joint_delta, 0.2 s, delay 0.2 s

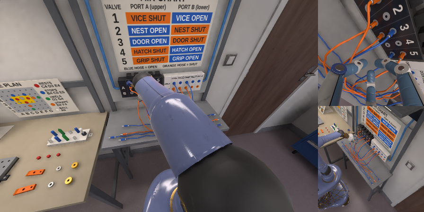R joints -137 14 -123 111 -9 36 88, 526 112 256, 69 -8 -72, 28 -89 37, 18, tips 0 -17 147, 15 9 147, -15 8 147. Torso joints 424. Base. Head -10 41. Camera 23 137 617, 74 -13 -66, -18 -98 0

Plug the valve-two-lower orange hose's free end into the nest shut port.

R555577398549652564291499t500500500i500500500m500500500 B500500500
